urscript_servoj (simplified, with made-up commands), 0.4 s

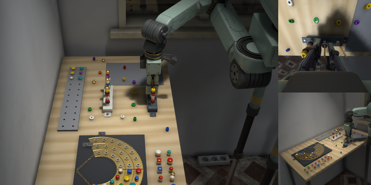R joints 84 105 -76 132 -70 90 -130, 553 -84 867, 0 0 -100, 0 -100 0, 21. Torso joints 582. Camera 652 953 1731, -4 -76 -65, -100 3 2
servoj([1.4631, 1.8315, -1.3265, 2.3083, -1.2154, 1.5690, -2.2688])
rq_move(211)
set_torso([0.582])

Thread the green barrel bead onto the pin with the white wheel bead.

servoj([1.4617, 1.8806, -1.2093, 2.2450, -1.1038, 1.6426, -2.2800])
rq_move(197)
